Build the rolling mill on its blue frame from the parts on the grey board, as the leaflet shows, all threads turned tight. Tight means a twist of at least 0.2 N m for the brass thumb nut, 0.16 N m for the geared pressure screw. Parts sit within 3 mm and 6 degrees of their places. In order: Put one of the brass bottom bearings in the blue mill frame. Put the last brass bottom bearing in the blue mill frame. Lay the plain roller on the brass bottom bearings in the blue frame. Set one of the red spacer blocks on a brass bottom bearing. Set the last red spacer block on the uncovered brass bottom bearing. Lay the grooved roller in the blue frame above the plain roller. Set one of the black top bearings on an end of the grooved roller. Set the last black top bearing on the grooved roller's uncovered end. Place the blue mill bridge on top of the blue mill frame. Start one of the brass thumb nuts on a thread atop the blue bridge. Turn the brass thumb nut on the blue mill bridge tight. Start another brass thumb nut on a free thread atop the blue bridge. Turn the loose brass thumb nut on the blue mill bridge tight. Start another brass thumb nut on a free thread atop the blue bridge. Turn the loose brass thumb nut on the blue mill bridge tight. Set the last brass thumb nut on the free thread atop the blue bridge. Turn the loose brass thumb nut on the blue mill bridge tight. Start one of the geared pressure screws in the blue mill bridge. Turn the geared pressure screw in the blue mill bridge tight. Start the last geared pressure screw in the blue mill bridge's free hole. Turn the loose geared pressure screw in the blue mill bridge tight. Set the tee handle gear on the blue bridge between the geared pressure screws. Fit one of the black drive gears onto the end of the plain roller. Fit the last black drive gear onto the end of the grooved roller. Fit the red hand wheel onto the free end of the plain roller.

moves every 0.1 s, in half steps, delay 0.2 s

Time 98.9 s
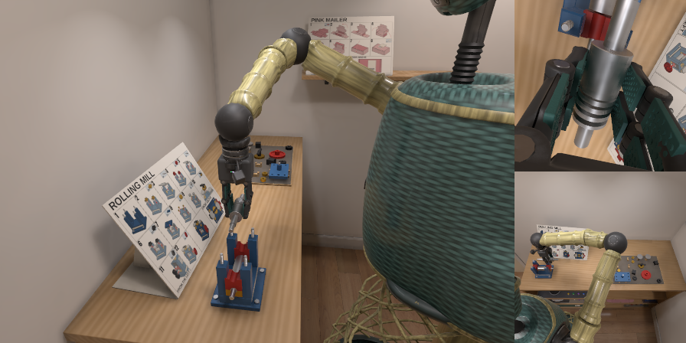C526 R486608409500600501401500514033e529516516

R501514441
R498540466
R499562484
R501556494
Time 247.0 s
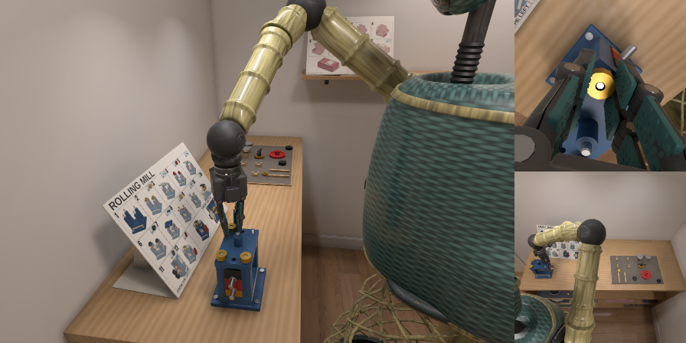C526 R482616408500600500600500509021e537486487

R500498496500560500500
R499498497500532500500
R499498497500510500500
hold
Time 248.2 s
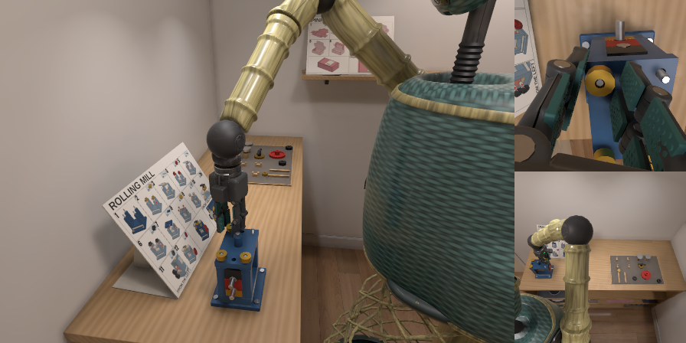C526 R482616407500600500588500453032e540480478

R500500500500458500500
R502500501500432500500
R502500501500412500500
R499500502502402501500e479546554
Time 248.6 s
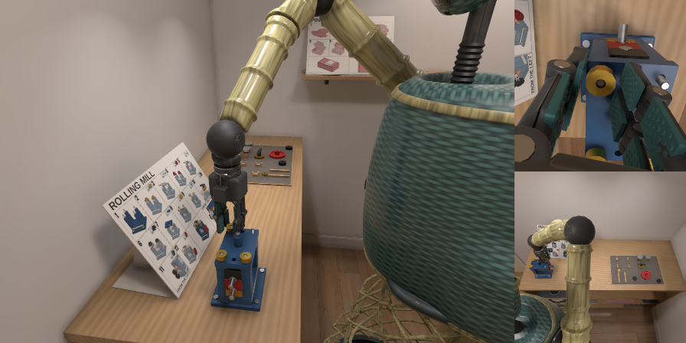C526 R482616407500600500598500482032e538484484

R500500500502400501500
R501500498500402500500
R500502500500402500500
R499502502500400500500
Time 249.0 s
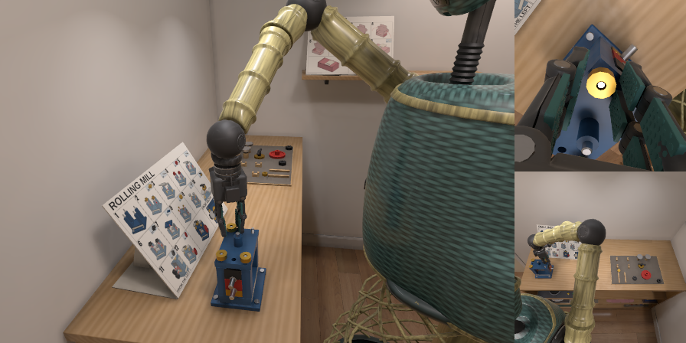C526 R482616407500600500589500546032e533495496

R500500500500400500500
R501500498500402500500
R502502501500400500500
R502502501500400500500
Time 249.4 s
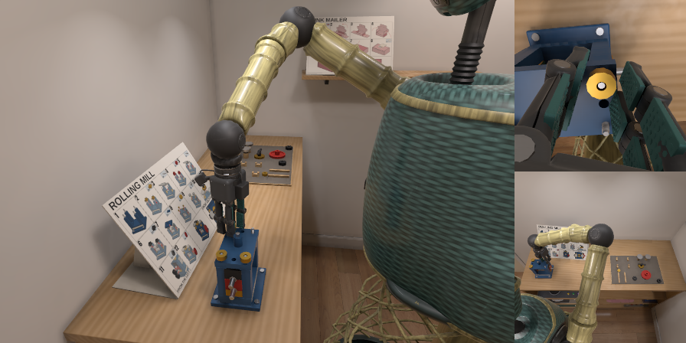C526 R482616407500600500524500597032e529507506

R500500500500402500500
R500500500500402500500
R501500498500400500500
R500500500500400500500
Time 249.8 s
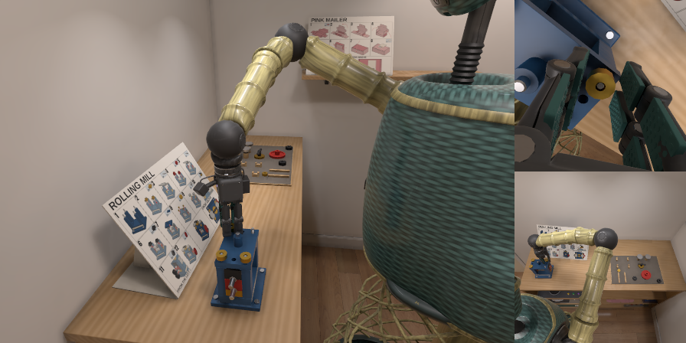C526 R482616408500600500459500591032e527517512

R500500500500400500500
R500500500500400500500
R500500500502400501500
R500500500500402500500
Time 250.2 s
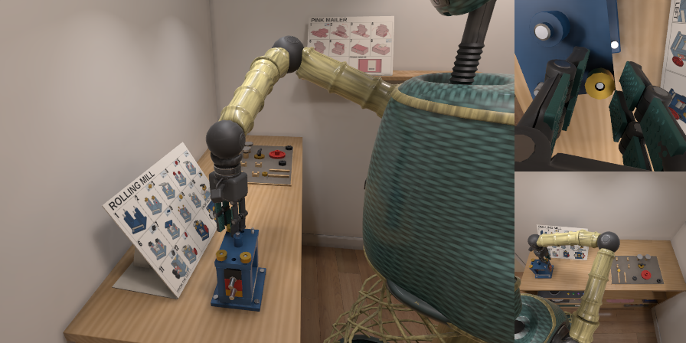C526 R482616407501600500407501537032e525526516

R501500498500404500500
R500502500500420500500
R501502498500440500500
R501500498500466500500
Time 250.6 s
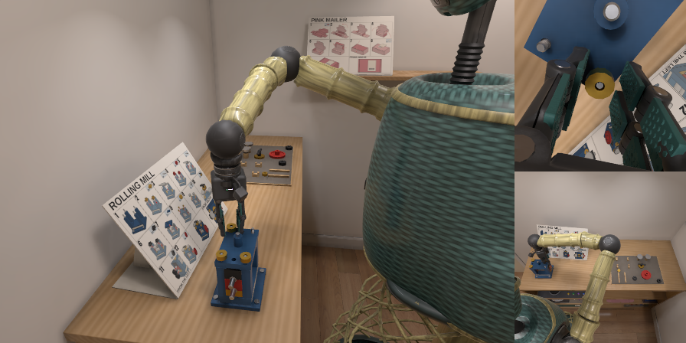C526 R482616408500600500408500460032e523533518

hold
R500500500
R500500500500500500480
hold
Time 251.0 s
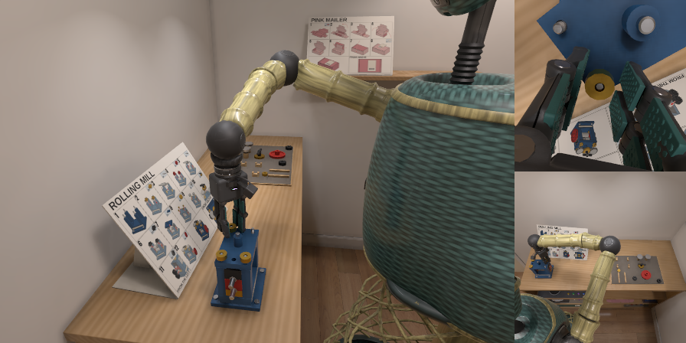C526 R482616407500600500415500447032e523534518

hold
hold
R501500498500504500500
R501500498500522500500
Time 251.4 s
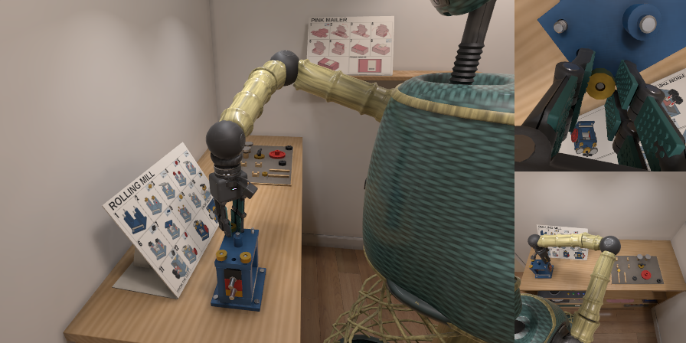C526 R482616408501600500416500446022e523534518

R501500498500544500500
R501500498500570500500
R501500498500592500500
R501500498500602500500
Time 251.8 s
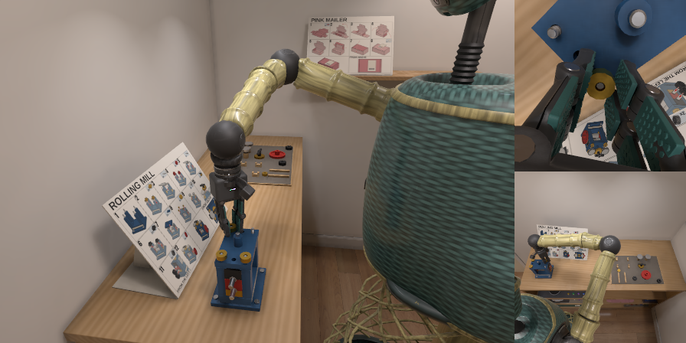C526 R482616408501600500403500477021e524531517

R501500498500606500500
R501498498500606500500
R501498498500606500500
R501498498500606500500
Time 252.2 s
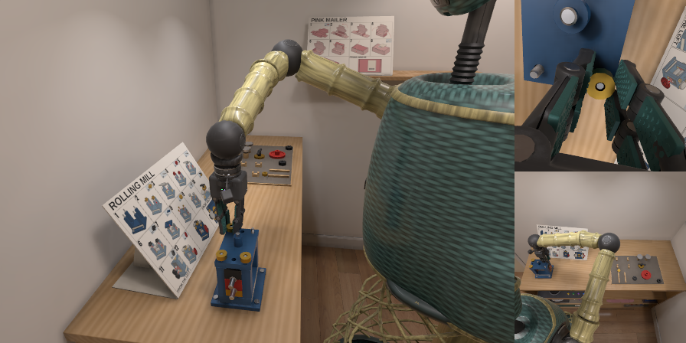C526 R482616408500600500410501544021e525522514

R499498497500604500500
R499498497500604500500
R499498497500606500500
R499498497500606500500
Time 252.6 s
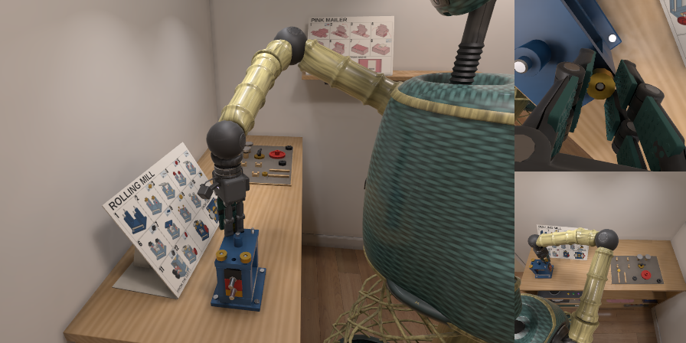C526 R482617408500600500479500598021e528512509

R499498497500606500500
R499498497500604500500
R499498497500604500500
R499498497500606500500
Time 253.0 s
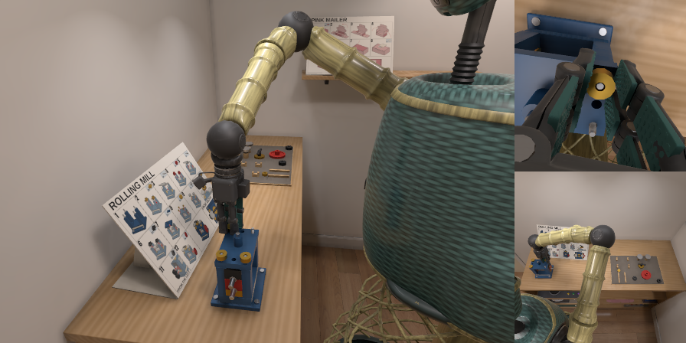C526 R482617408500600500556500583021e531501502

R499498497500606500500
R499498497501606498500
R499498497501604498500
R499498497502588501500
